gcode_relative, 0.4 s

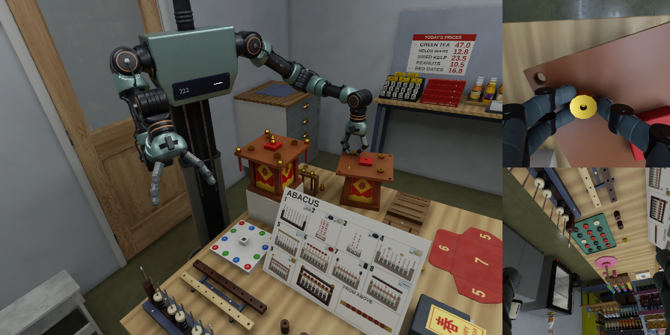R 541 -238 398, 56 0 -83, 0 100 0, 126, tips 0 -75 146, 12 74 147, -12 74 147. L 416 532 195, 0 0 -100, 96 28 0, 18, tips 0 18 144, 12 -18 147, -12 -18 146. Base. Camera 1142 -350 795, -76 39 -52, 50 86 -8

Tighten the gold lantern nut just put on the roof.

T2 G91 G1 X0.2 Y1.0 Z0.8 A0.0 B0.0 C-0.3 S31.0
T2 M100 (thumb) 0.0 5.0 1.1
T2 M100 (index) 0.0 -6.7 0.3
T2 M100 (middle) 0.0 -6.2 0.2
